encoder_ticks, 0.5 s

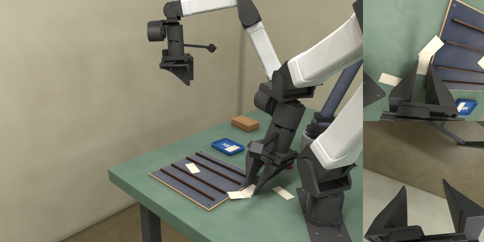R joints 0 28 72 83 90 2, 399 -296 915, -4 0 -100, 3 100 0, 75. L joints 61 -30 154 51 105 -64, 192 232 815, 27 6 -96, 80 -57 19, 21. Camera 237 858 1212, 16 -92 -37, -99 -16 -2
2051,2362,2868,2990,3069,2072,75,2743,1712,3804,2625,3245,1321,21

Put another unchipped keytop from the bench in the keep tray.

2051,2362,2868,2990,3069,2072,75,2752,1760,3688,2693,3243,1326,19
